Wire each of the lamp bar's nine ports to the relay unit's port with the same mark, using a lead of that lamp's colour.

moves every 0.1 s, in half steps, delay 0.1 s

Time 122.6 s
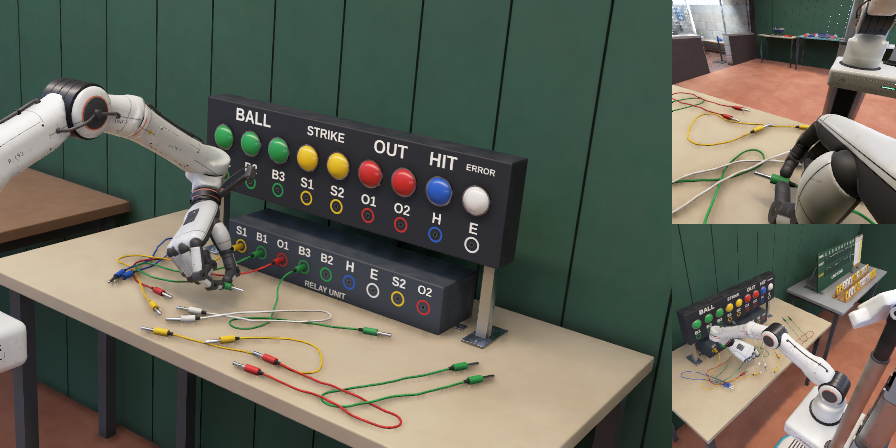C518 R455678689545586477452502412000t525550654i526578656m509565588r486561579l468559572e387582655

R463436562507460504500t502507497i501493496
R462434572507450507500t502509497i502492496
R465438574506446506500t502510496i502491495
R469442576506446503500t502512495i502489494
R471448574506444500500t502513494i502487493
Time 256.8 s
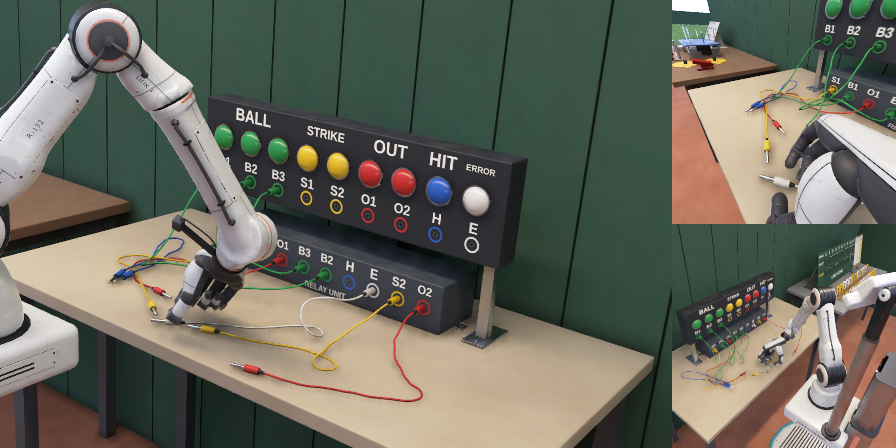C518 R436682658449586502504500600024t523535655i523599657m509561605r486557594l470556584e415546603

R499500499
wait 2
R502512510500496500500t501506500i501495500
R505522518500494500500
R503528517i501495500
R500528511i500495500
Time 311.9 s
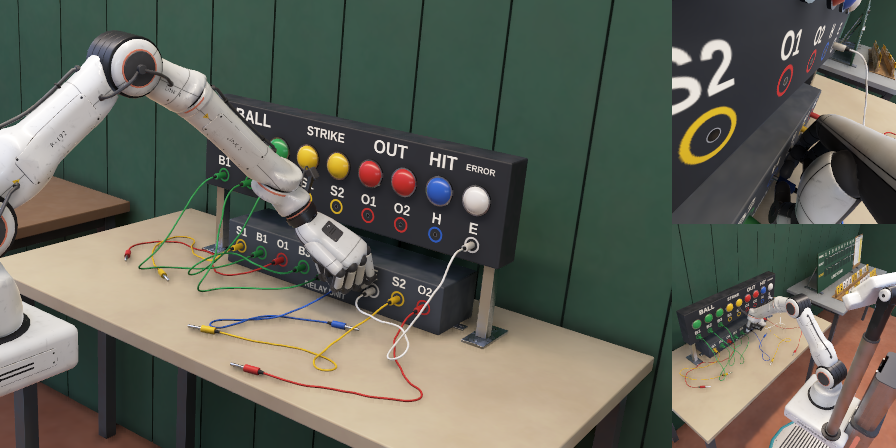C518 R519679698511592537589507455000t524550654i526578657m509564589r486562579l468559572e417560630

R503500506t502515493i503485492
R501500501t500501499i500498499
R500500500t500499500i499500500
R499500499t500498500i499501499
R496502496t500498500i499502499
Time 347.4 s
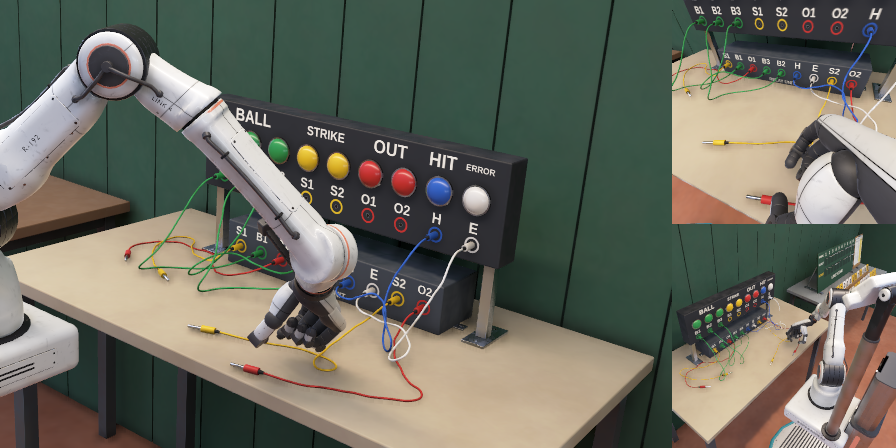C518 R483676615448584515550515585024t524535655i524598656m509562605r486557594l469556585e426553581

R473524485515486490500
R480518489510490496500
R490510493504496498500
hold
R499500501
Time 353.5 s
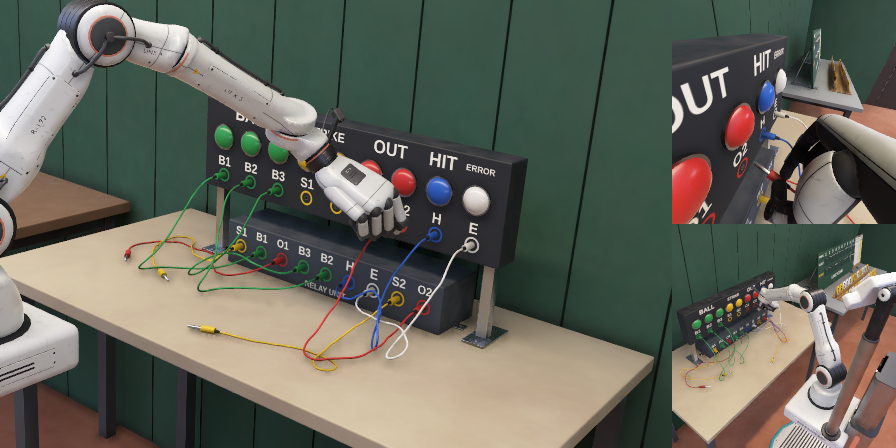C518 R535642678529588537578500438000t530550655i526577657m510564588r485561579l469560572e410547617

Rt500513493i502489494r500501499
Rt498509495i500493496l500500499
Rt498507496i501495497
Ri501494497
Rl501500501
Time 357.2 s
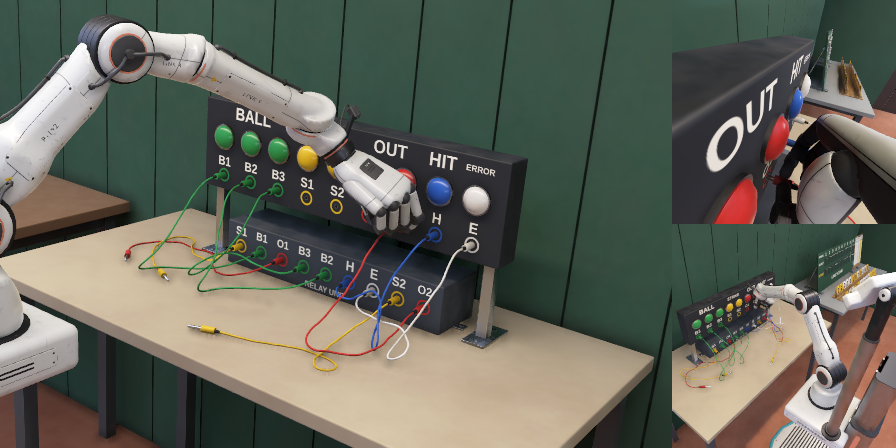C518 R541641685525590536581501442000t523550654i526577657m510564589r486561579l469560572e416553621

hold
R506500508
hold
R504500507
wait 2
R502498504t503514494i502487493
R501498501t500499500i500499500
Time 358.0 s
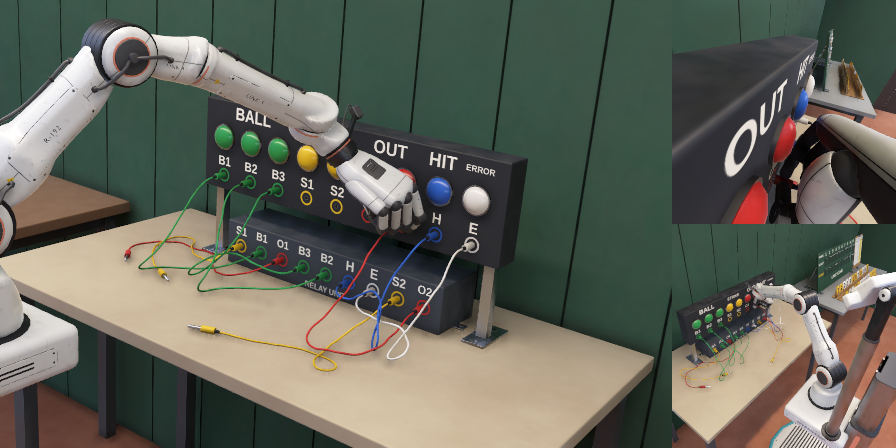C518 R542641687525590536581501442000t523550654i526577657m510564589r486561579l469560572e416555622

R500498500i500501500
R499500499t500498500i500502500
R497502497t500498500i500502500
R496502496t500497500i499503500
R491504489t501495500i499509499m500498506r500498505l501497503
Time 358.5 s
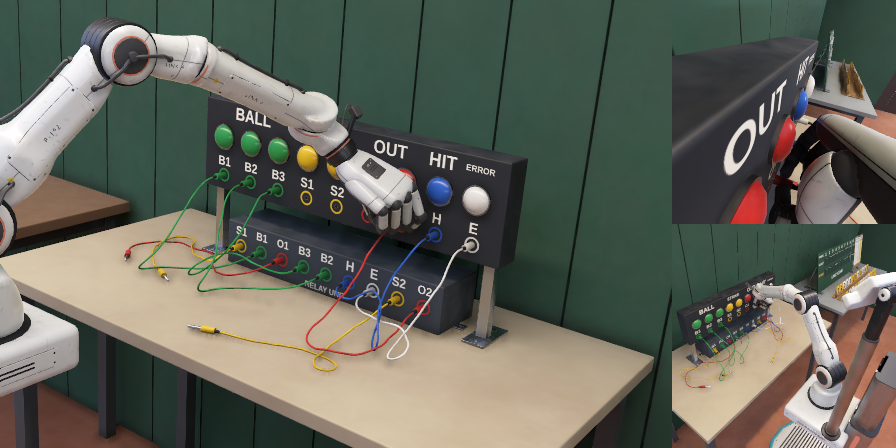C518 R542641686525590536582500442003t523548654i526580657m510564589r486561579l469560572e416554622

R487504485t501497500m499499508l500498504
R485504483t501500500i500505500m499500508r500497509l501497508
R488504486t500502500m500500508r500499506l501499505
R491502492i500499500m500500503r500500505
R496502496m500500503r500500503l501500502
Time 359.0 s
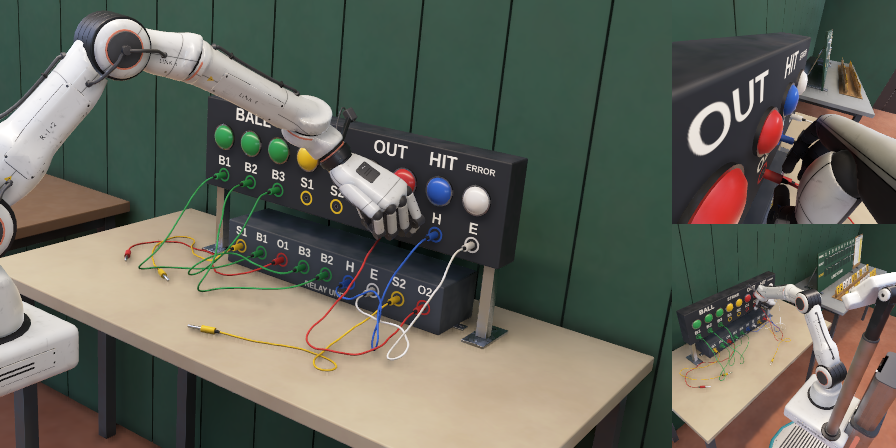C518 R539643683525590536582500442008t524546654i525588657m509563601r486558589l469556580e414551619

Rm500500503r500500503l500500502
Rm500499504r500500503l500500502
Rt500502500i500497500m500499503r500499503l501499503
R500498500t500504500i500495500
Rt500504500
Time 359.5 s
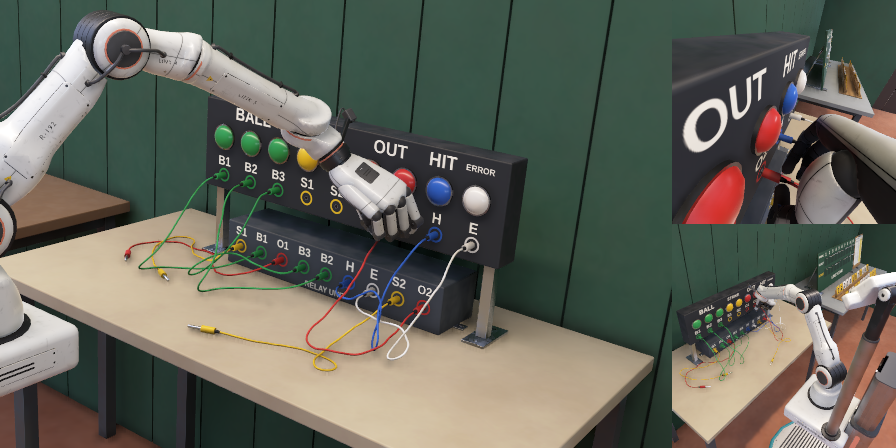C518 R539643683525590536582500442004t524548654i525585657m509561605r486557594l470555584e414551619

R500500500t500503500i500495500
Rt500503500i500495500
Rt500503500i501495500
Rt500498500i501495500
Rt501502499i501496498r500500499
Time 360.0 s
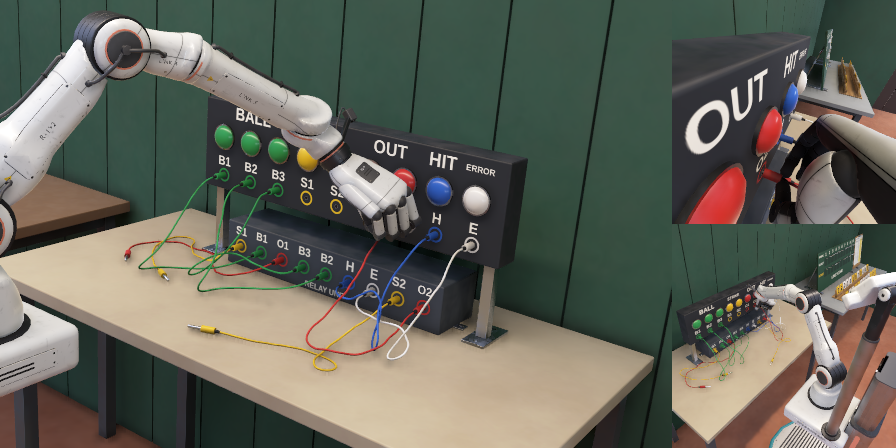C518 R539643683525590536582500442000t524551655i526580657m509561605r486557594l470555584e414552619

Rt502510495i502490494m500501497r500500496l500501497
R499500501t503518491i503485490m500499495l501500496
Rt503520490i504482489m500500495r500500496l501501496
R504498507t503522489i503480488m500500495r500500496l501501496
R507498513t503524487i504478486m500500495r500500496
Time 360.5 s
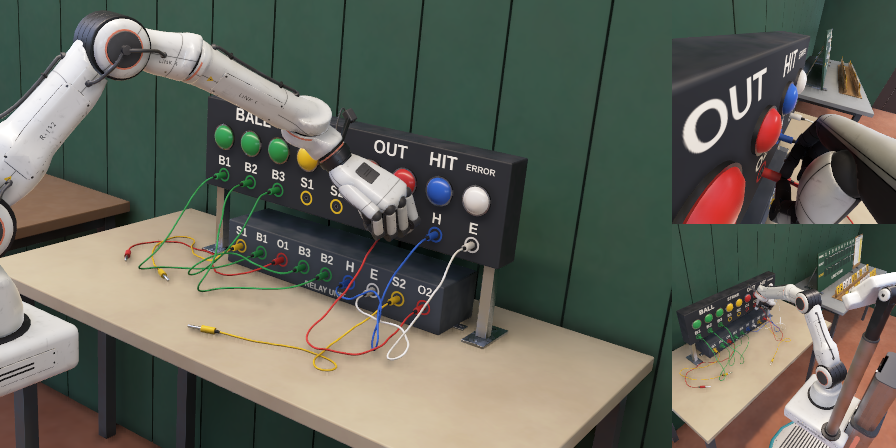C518 R539643683525590536581501442000t524553654i526576655m509561599r486557589l470556579e414552620

R510496515t504525486i505477486m500500496r500501496l500501497
R510496515i505477485m500500496r500501496l500501497
R510496515t504526485m500500496r500501496l500501497
Rm500500496r499501496l500501497
hold
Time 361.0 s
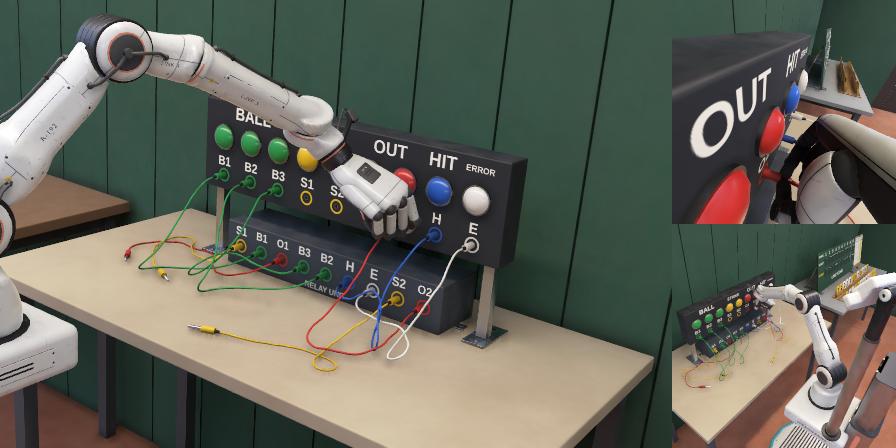C518 R540643684525590536581501441000t524554654i527576655m509561592r486558583l470558575e415553620

Rm500502498r499502498l500501498
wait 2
R506496508t504522488i504481488l500500501
R502498504t502506497i501497495m500501505r500499505l501499502
R500498500t500489501i498516500m500496509r500498506l501497508
R499498499t499482500i497522501m500499508r500498510l501498506
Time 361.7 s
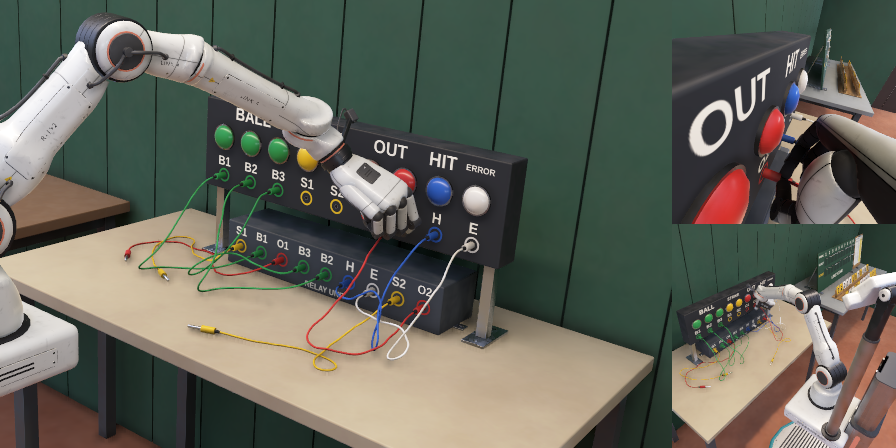C518 R540643684526589536581501442000t524554654i526577654m509563593r486559583l469558574e415552620

Rt499480501i497523503
R496500493t500489500i499510501m499501508r500500506l500500502
R488490483t500497500i500501500r500500503l500500502
R479476472l500500502
R471456461m500500501l501500502
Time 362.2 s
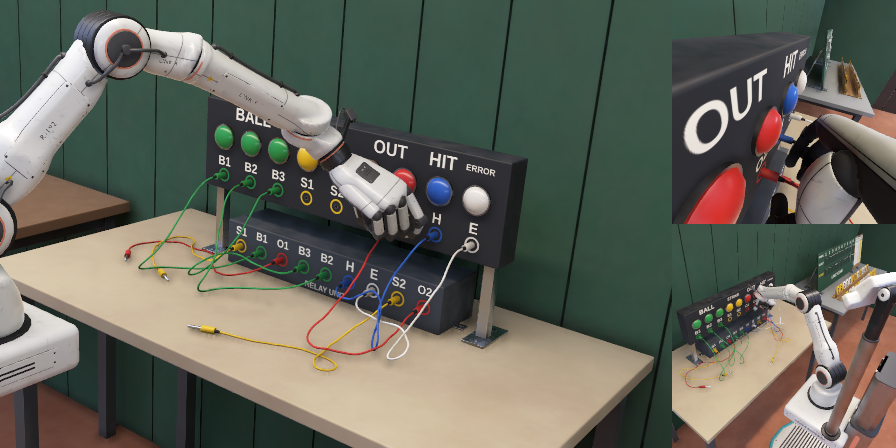C518 R539642682525590536582500442025t524534654i524600656m509562605r486557593l469556581e413551619

R463448454499498501500l501500502
R461462457492486509500
R459486464485476519500l500499502
R457506470482470524500
R451514470484466526500
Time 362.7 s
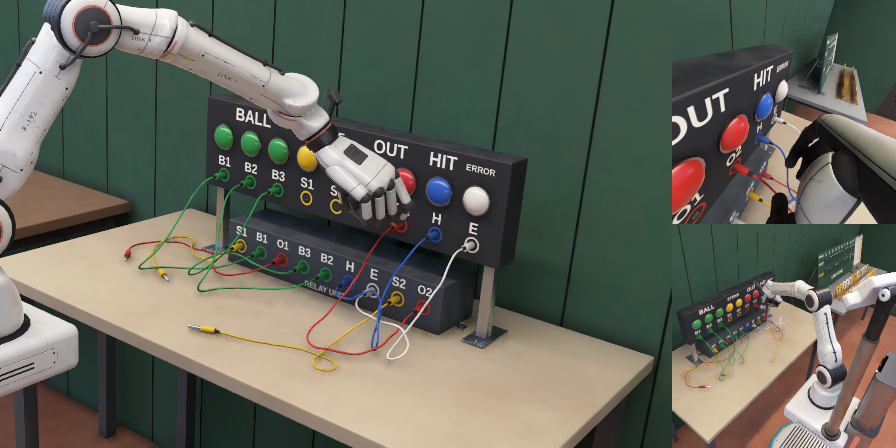C518 R528633671514594532588503452024t523534654i524598656m509562606r486557594l469556584e404541609

R444520469485464527500l501500500
R438524469488462527500
R436530469492460528500
R434532468494456530500
R433534469496456527500
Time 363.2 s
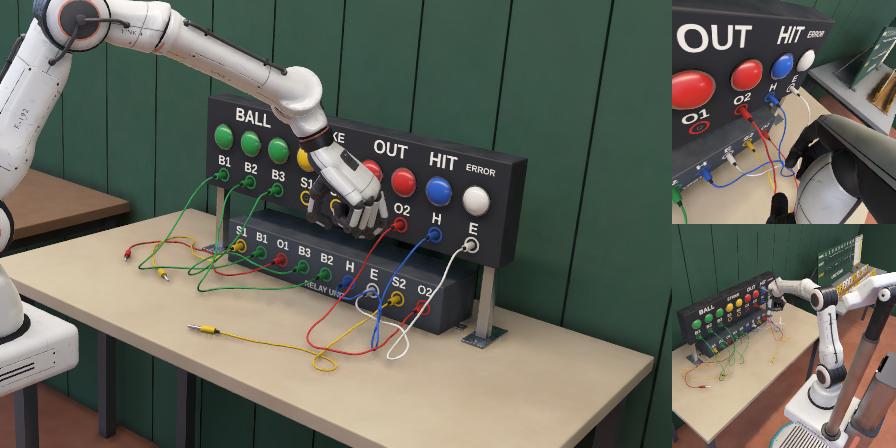C518 R510640662481596520596522484024t523534654i524598656m509562606r486557594l470555585e402539604

R431534471501456525500
R430536472505454524500
R429538471509452522500
R429538474512454520500
R429538474515454519500
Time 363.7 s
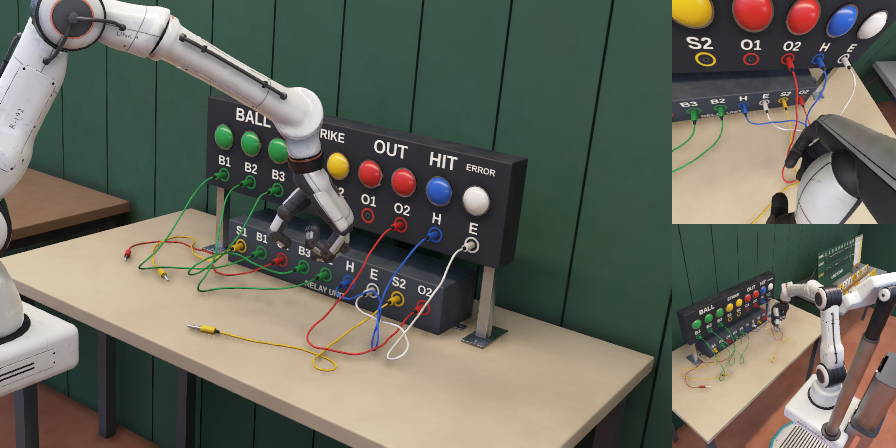C518 R491648654457590509589540522024t523534654i524598656m509562606r486557594l470555585e402538600

R427540475519454515500
R429542479523456514500
R430542481526458511500
R432546482528460508500
R433550486531464502500
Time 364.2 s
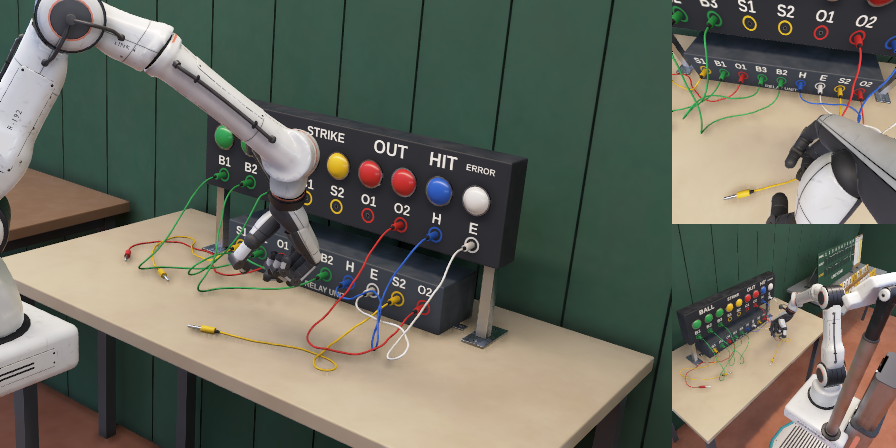C518 R472659648445583503566541563024t523534654i524598656m509562606r486557594l470555585e404539597

R438552493534468499500
R442556500534472496500
R449560507534476491500
R462558511528484488500
R475550515522490488500
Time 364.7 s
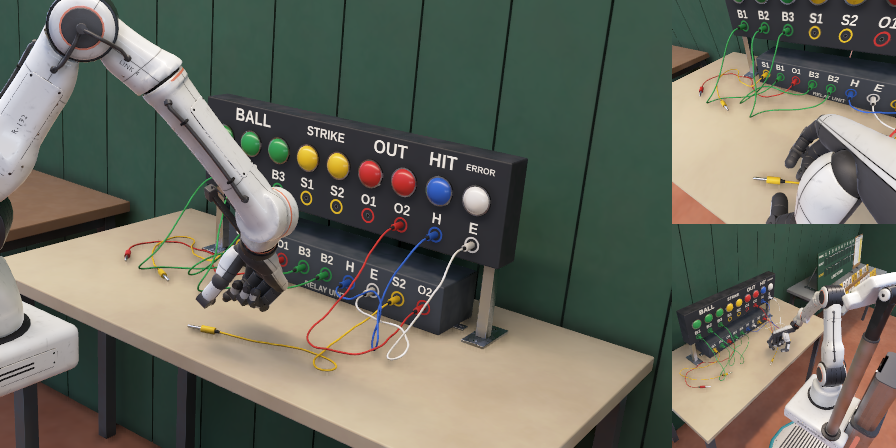C518 R456673647447584511543516589024t523534654i524598656m509562606r486557594l470555585e410542595

R482538513517494491500
R488528510511498494500
hold
hold
hold
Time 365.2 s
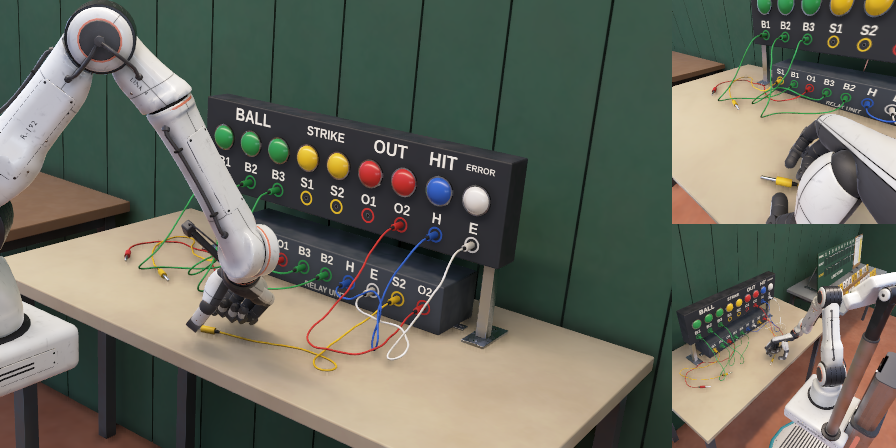C518 R452682651452586519538501592024t523534654i524598656m509562606r486557594l470555585e416545595

hold
R499502501
hold
R504508504501494499500t501506500i501495500
R514516514501482499500
R516524518503482500500i500495500
R510530515i500495500
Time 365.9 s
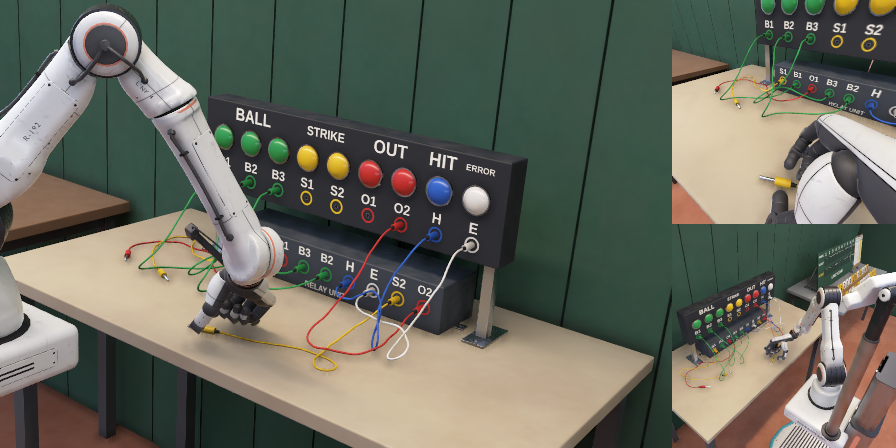C518 R453684652452586517533500594018t524539654i525595656m509562606r486557594l470555585e419548596

R503528508500498500500i500495500
R500524503t500502500i500495500
R499520499t500503500i501495500
R499514499t500503500i501495500
Rt500503500i500495500
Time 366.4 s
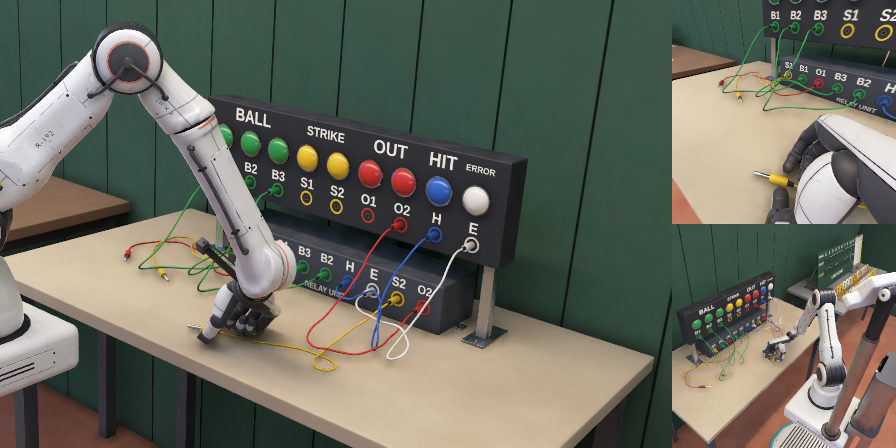C518 R455690654450585515529500596011t524542654i525588656m509561605r486557594l470555585e425553599

R499506499t499503501i500496501
Rt499504501i500496501
Rt499504500i500496500
Rt499504500i500495500
Rt499504500i500495500
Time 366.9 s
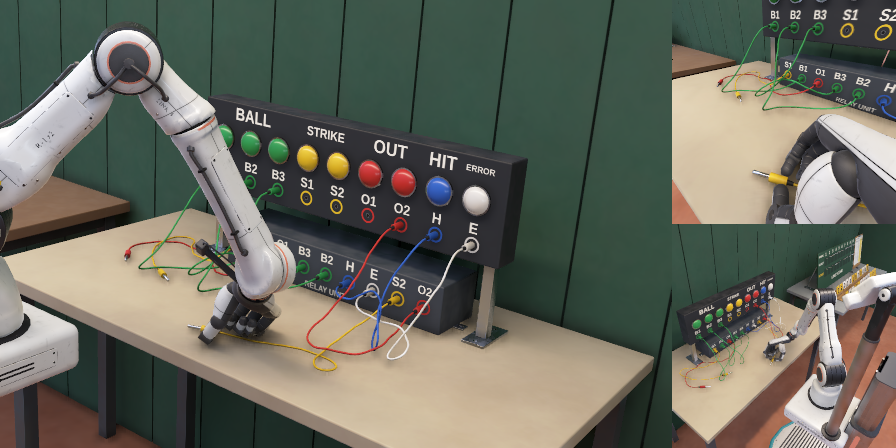C518 R455691654451586516529499596003t525547654i526581656m509561605r486557594l470555585e425553599

R497508500t499504500
Rt499502499i500498499
Rt500507497i502493496m500500497r500501497l500501497
Rt500513494i502488493m500499495r500500496l501500496
Rt501515494i503486493r500500496l501501496
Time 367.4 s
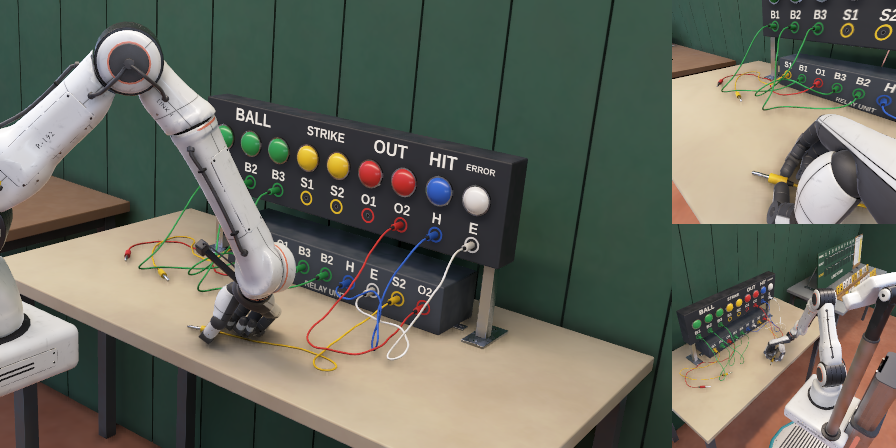C518 R455691654451586516529499596000t526549654i526579656m509561604r486557593l470556584e425553599

R499496499t500515494m500500495r500500496l501501496
R497478500i502487493m500500495r500500496
R497458500497502503500t501514494i500488493m500500496r500501496l500501497
R497444494493504507500t501509496i500492496m500500496r500501496l500501497
R497436492483508515500m500500496r500501496l500501497
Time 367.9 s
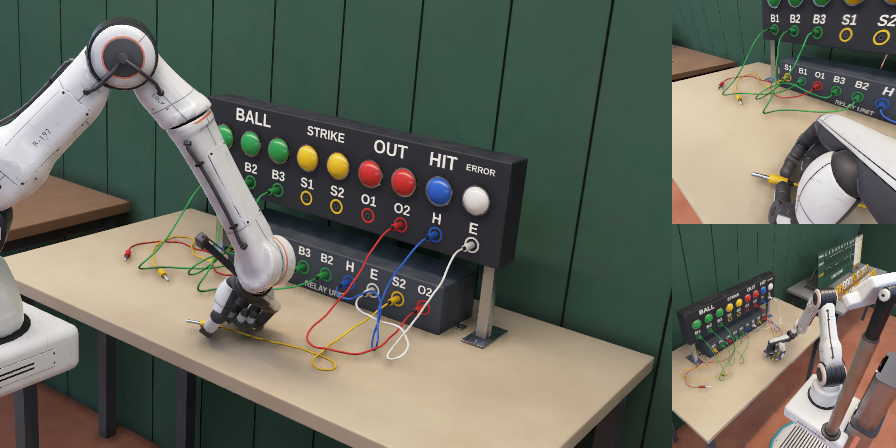C518 R454686654450585515530501595000t524550654i526577656m509561596r486557586l470557578e422551598

R496436490472514521500t502511495i502490495m500500496r500501496l500501497
R498438496465518522500t502513494i502488494m500501497r500501497l500501497
R506442500462520519500t502515493i502487493m500502498r499501497
R513446507461524512500i503486493m500502498r499502498
R517452514461526507500t503517492i503485492m500502498
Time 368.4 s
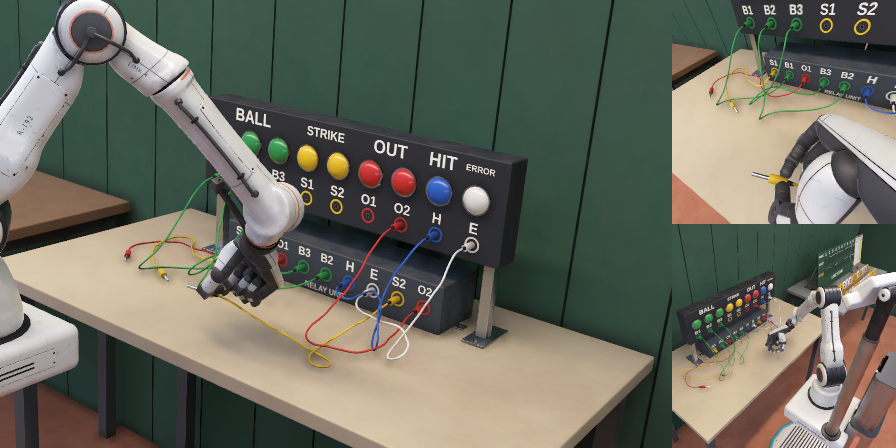C518 R454667652437578501543534584000t525550654i526577656m509562590r486559580l469559573e408541599

R522458518462528502500r500502499
R526462522465532497500
R530464526467534491500
R530464529469536487500
R531468532473538485500
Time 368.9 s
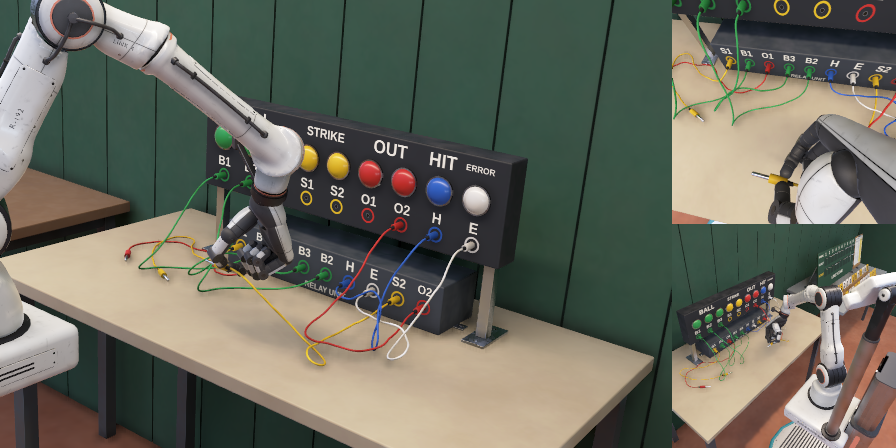C518 R460657656436577495562555555000t525550654i526577656m509564589r486561579l469559572e401538601

R533470535476540482500
R535472536478540479500
R535472536484540476500
R533474537488540475500
R535474539492540473500
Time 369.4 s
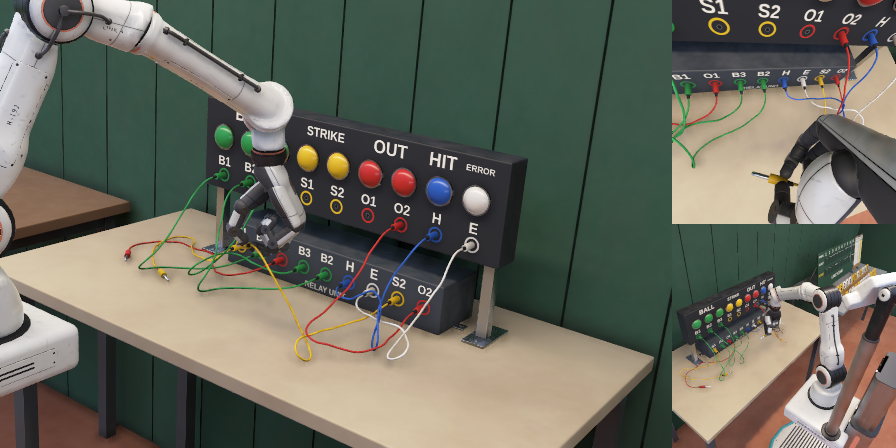C518 R469649665449586501585551515000t525550654i526577656m509564589r486561579l469559572e395537604

R535478539496540472500
R534480540498540470500
R531480540501538470500
R531482540506538470500
R532484539511536469500
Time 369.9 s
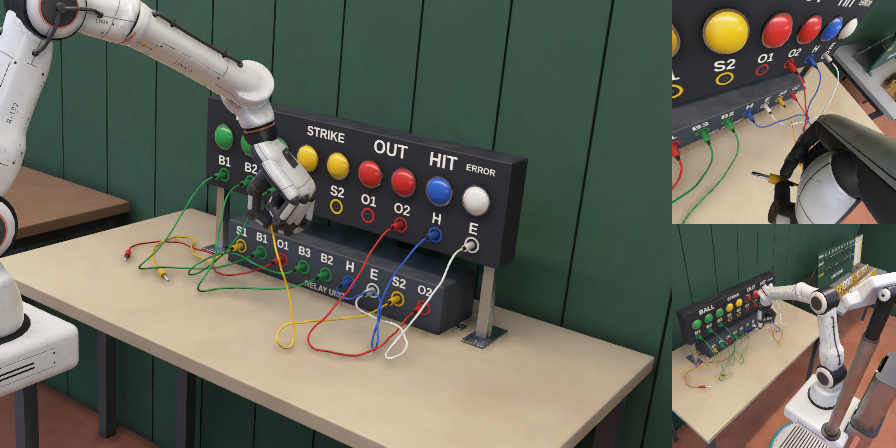C518 R482642678478597515593525474000t525550654i526577656m509564589r486561579l469559572e391536608

R532488539513534469500
R529492539516532468500
R526494539518530470500
R525496538519528471500
R525500535521526473500
